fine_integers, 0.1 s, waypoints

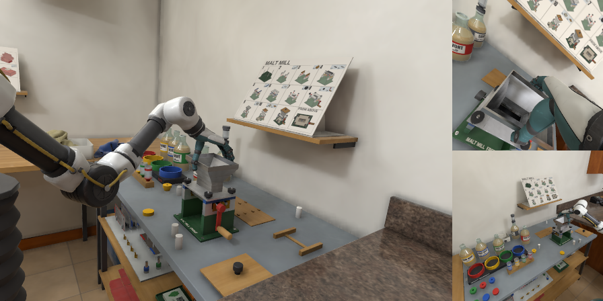R 627 -309 220, 14 -5 -99, 88 -46 15, 96, tips 17 -14 121, 22 114 119, 5 111 123, -12 112 119, -28 105 102. Base. Camera -179 -727 471, 89 40 -22, 43 -90 8
62716,-30893,22041,25820,15624,1409,9600,1673,-1400,12052,2167,11357,11907,473,11119,12271,-1204,11169,11920,-2816,10537,10160,0,0,0

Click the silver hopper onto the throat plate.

62680,-30639,21854,25733,15561,1411,9543,1264,-347,12252,2047,9719,12389,528,9889,12442,-1219,10321,12167,-2817,10546,10160,-6,7,-8
